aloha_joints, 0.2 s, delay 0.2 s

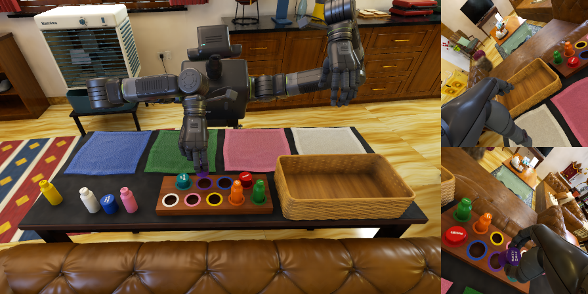R joints 141 24 -85 99 -101 92 -104, 596 -33 117, 0 0 -100, 100 -1 0, 32, tips 15 22 124, 24 69 125, 6 70 125, -10 42 56, -22 42 51. L joints 160 67 -74 104 99 -111 39, 457 343 258, 0 0 -100, -100 1 0, 96, tips 15 12 123, 21 -106 124, 4 -106 125, -13 -107 122, -28 -104 102. Torso joints 37. Base. Camera 1077 21 572, -77 0 -64, 1 100 -2
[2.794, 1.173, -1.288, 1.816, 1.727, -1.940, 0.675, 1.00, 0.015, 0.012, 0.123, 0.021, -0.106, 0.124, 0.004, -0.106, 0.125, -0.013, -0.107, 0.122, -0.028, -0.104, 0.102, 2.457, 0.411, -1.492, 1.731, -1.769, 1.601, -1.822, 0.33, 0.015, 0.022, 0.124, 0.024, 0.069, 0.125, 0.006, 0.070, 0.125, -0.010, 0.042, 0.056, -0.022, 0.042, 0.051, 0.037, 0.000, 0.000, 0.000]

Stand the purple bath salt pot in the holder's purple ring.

[2.793, 1.174, -1.288, 1.818, 1.728, -1.939, 0.675, 1.00, 0.015, 0.012, 0.123, 0.021, -0.106, 0.124, 0.004, -0.106, 0.125, -0.013, -0.107, 0.122, -0.028, -0.104, 0.102, 2.413, 0.413, -1.538, 1.787, -1.819, 1.556, -1.759, 0.18, 0.016, 0.036, 0.122, 0.023, 0.062, 0.123, 0.006, 0.063, 0.123, -0.011, 0.042, 0.057, -0.021, 0.041, 0.051, 0.038, 0.000, 0.000, 0.000]
